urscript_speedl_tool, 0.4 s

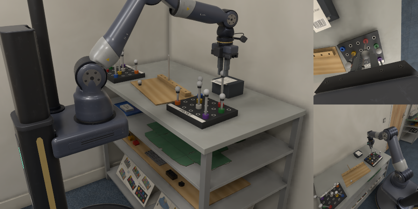R 275 371 1204, 0 100 0, 54 0 -84, 23. Base. Camera 556, -1 39 92, 100 2 0

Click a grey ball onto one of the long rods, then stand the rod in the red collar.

speedl(in_tool([0.000, 0.000, 0.000, -0.01, 0.00, 0.00]), a=5)
rq_move(174)
set_base([0.000, 0.000, 0.000])
